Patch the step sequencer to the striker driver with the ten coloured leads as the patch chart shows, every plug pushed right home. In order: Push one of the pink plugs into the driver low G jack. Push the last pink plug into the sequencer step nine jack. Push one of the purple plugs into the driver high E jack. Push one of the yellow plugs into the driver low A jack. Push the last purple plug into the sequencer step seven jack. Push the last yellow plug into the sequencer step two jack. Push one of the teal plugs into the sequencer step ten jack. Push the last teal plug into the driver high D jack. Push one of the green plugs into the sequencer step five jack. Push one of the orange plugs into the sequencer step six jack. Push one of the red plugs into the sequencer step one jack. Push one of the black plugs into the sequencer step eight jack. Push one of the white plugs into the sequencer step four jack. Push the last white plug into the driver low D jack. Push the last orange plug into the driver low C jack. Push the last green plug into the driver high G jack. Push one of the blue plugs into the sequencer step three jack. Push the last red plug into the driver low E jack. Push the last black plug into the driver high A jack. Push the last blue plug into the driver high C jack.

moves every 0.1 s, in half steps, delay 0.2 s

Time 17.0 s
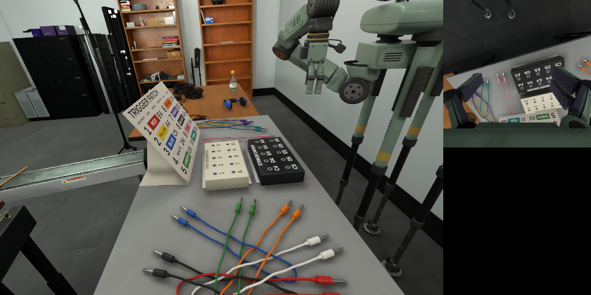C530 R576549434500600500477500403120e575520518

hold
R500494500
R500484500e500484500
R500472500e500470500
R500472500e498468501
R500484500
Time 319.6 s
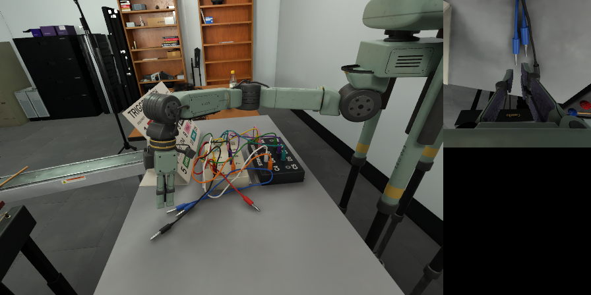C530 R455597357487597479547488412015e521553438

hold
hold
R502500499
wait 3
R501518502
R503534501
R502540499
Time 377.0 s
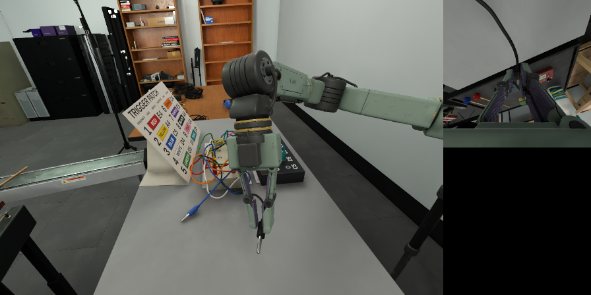C530 R515570318504593463594484471013e574539402

R547454578534480510500e543422526
R547458584534478510500
R545462590532478509500
R542466599532478509500
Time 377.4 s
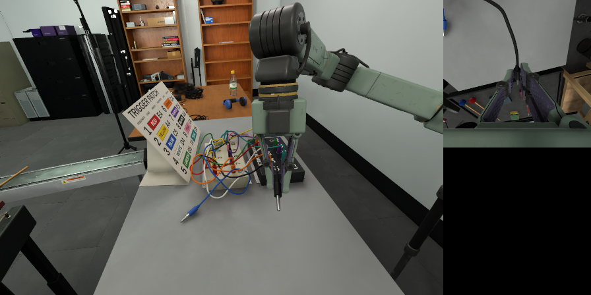C530 R524561330501598482598495481013e580528406

R542470604532480509500
R539476607532480511500
R535480609532480511500e560480547
R532486612533480508500e561488549
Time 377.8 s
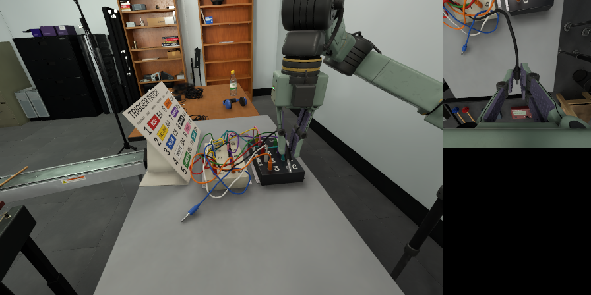C530 R533554349496600504600504496013e591519414

R530492611532480509500e563494548
R526496612532480509500
R524500613532480509500
R520504613532480509500
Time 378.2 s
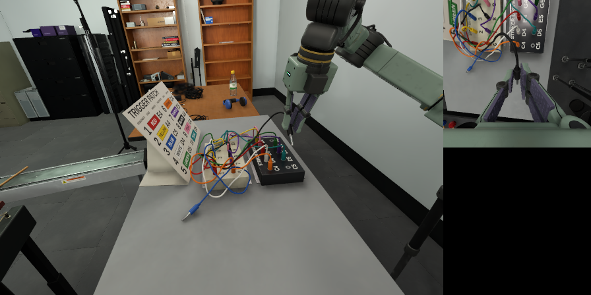C530 R542551374485595527598511514013e608516426

R516510610532480511500
R516516608532480511500
R513520602532480511500
R509524598531480511500
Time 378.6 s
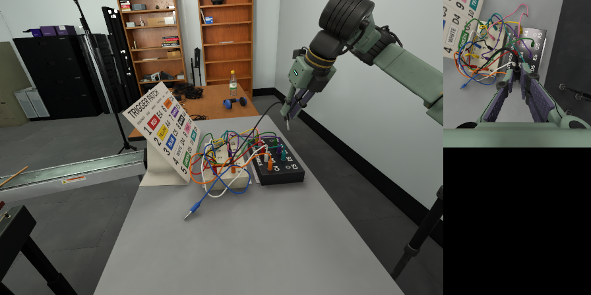C530 R546552397474586545594512531013e625518436

R506528590531480511500
R505532582531480511500
R503536576533480512500
R502540568533480512500
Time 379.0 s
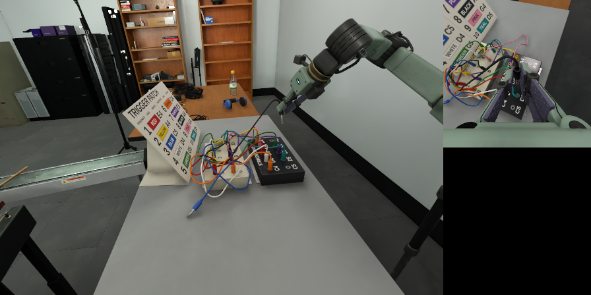C530 R548557414462574556588511545013e638522441

R500546558531480511500
R499554552531482511500
R499560539523486508500
R498564527513490506500
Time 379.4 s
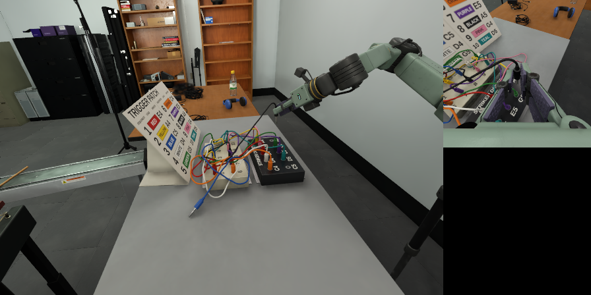C530 R549566430447555565579503561013e654530445

R497552514
R499538507501500502500
R499520503
R501510502
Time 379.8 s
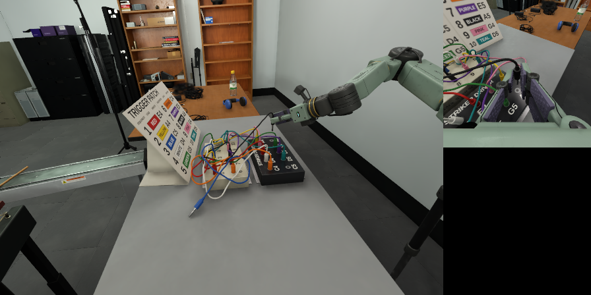C530 R549577435442547566575500566013e657535446

hold
hold
R500500500
hold
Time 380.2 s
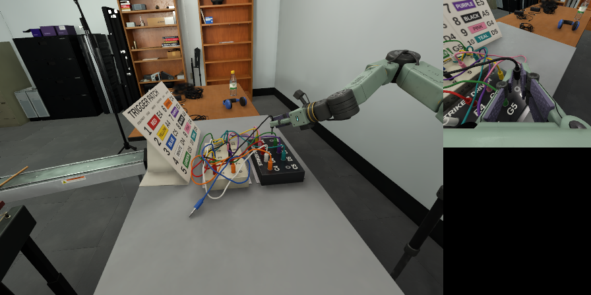C530 R549580435442547566575500566013e657537446

hold
R502512499501502502500
R501524497500502504500
R501530497
R500528500
R500528500
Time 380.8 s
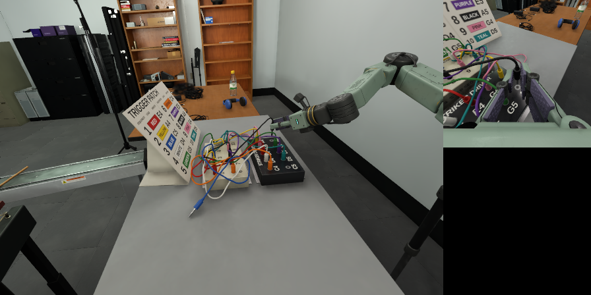C530 R549583435442546567576502565013e656539447

R500526500497500499500
R501520502490500491500
R501512502481500484500
R500506500476500477500
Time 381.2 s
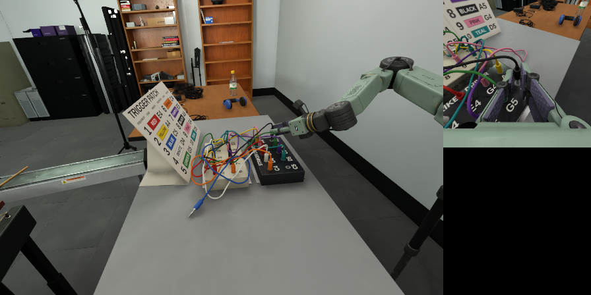C530 R549589435442549566576502565013e655543448

R500508500472500474500e500476496
R500508500472500473500e496476495
R500506500472500474500
R500510500480500482500
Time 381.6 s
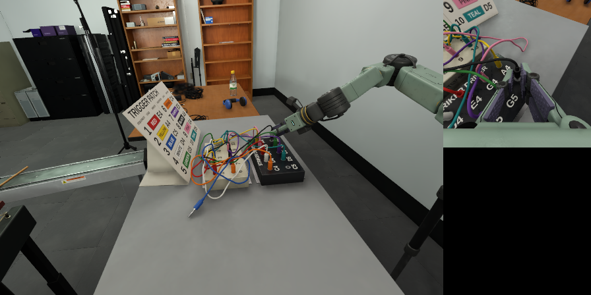C530 R548590435450565557576502565013e656540447

R500520500
R500528500
R500532500
R498528501
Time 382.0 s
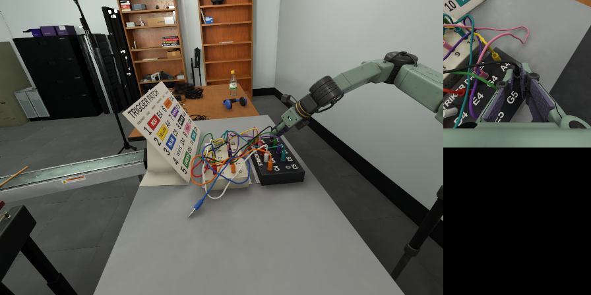C530 R549590435456575550576502565013e655538447

R500522500
hold
hold
R498510501497500499500
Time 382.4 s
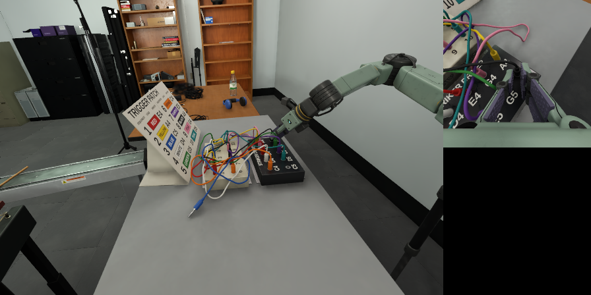C530 R548592435456574550576502565013e655540447

R498502501500500500510
R498498501500500500507
hold
hold
R501498497
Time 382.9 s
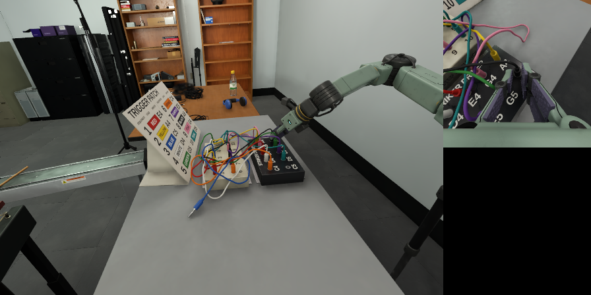C530 R548592435456574550576502565019e655540447

R507488491
R517474482
R524460475
R530450468
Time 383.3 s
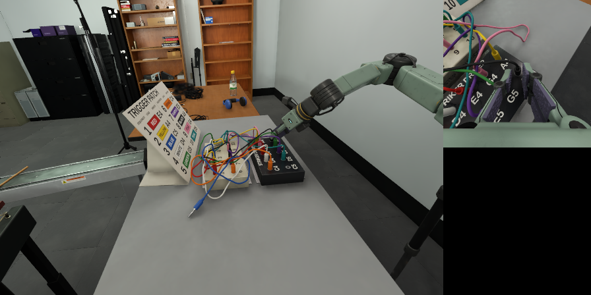C530 R550590433456574550576502565020e656538447

R528444469
R521440472499502498500
R505424470496512495500
R487410462490522491525
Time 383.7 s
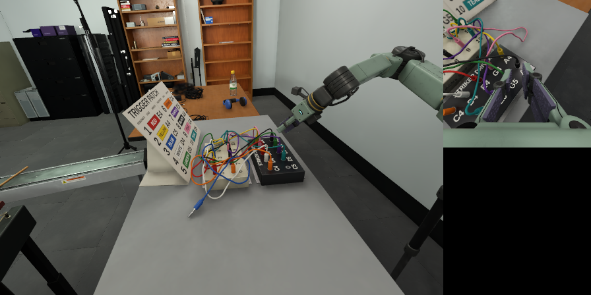C530 R555579427456574550577502564020e658532445

R463414452482538488500
R445428445474550485500
R429448436472552485500
R419460427473552487500
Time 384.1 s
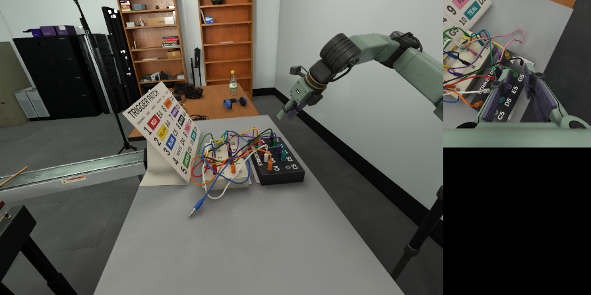C530 R551564420470581550587502549031e646523442

R414476425477546492500
R411486424479542496472
R412498426480538497500
R411506424480534499500
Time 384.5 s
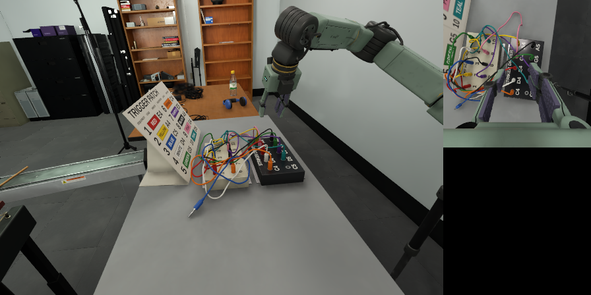C530 R531556403495592538599501511045e610514426

R408516423481534501500
R409522425482534503500
R412528426482534503500
R412534426481532506500
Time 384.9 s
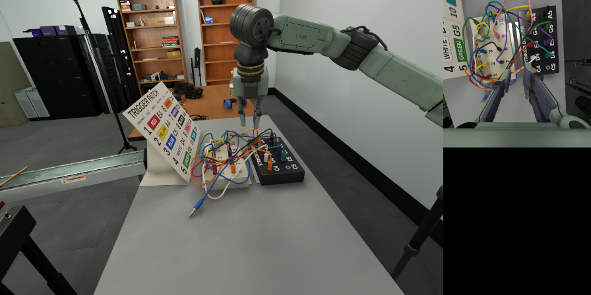C530 R515558390503596527599500489020e594517415

R413540429481532508500
R414546431482534509500
R413554429480538510500
R420562435481540512500
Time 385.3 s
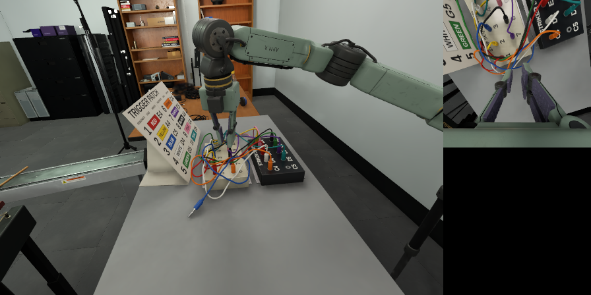C530 R497564375506599512594499465017e578524399

R427574441480542515500
R433586447481544516500
R453584465486532512500
R471576482491518510500
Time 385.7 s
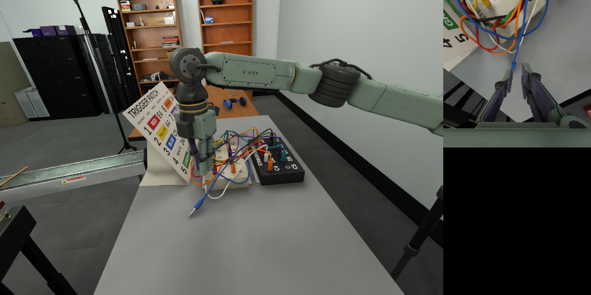C530 R479580361499600496577499437017e567536382

R487558494496508506500
R496538500
R498522501
R498510501
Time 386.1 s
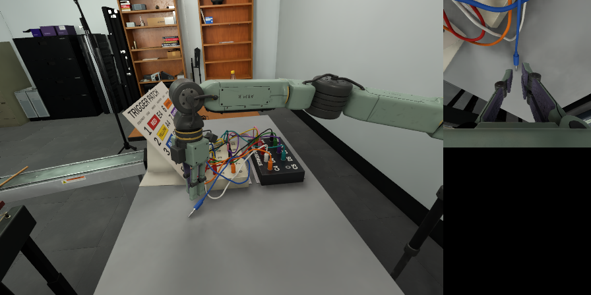C530 R476592358494600493571499430017e566542384

hold
hold
hold
hold
hold
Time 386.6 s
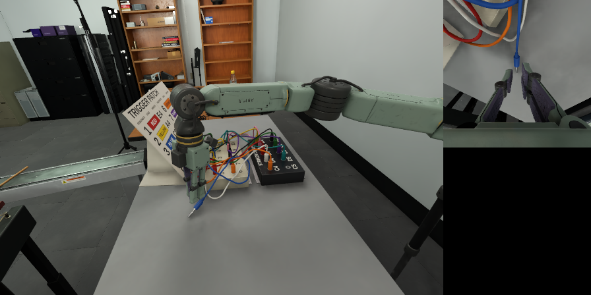C530 R476593358494600492572499430017e566543385

R505518507499500503500
R507536512497498503500
R508542514
R508532510
R506520504
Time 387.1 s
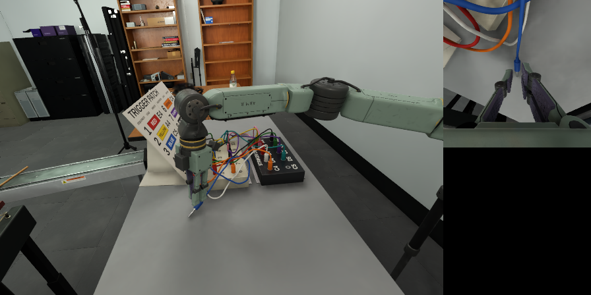C530 R477599360492599491572499431017e568545390

R504516505
R502512504
R501508502
hold
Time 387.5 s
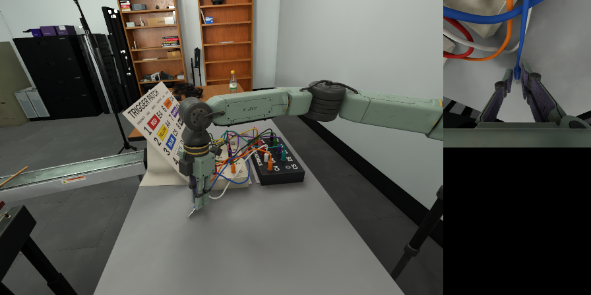C530 R478602361492599491572499431017e568547392

hold
R500500500500500500483
hold
hold
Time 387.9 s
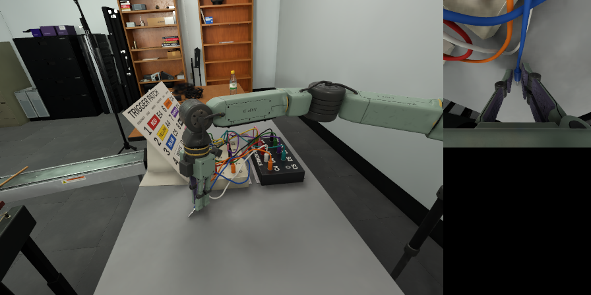C530 R478603361492599491572499431017e569547393

hold
hold
hold
hold
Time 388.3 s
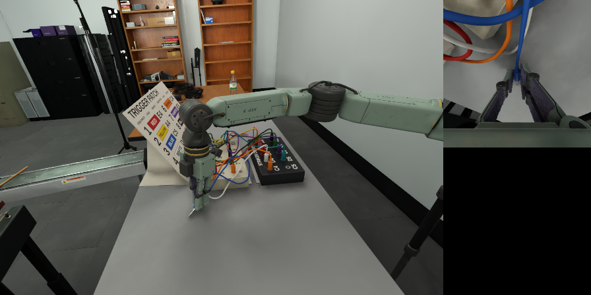C530 R478603361492599491572499431013e569547393

hold
R503484497
R507466491
R518446482504498500500
R530436473508494499500
R544432469516486498500
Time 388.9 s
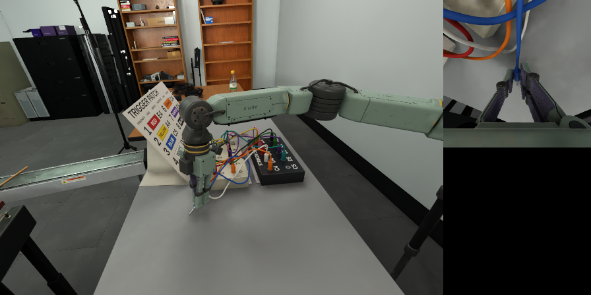C530 R479599360492599491572500431013e569544393

R551438471524478497500
R557446475529474497500
R559452480531472496500
R562456488530474494500e512462497
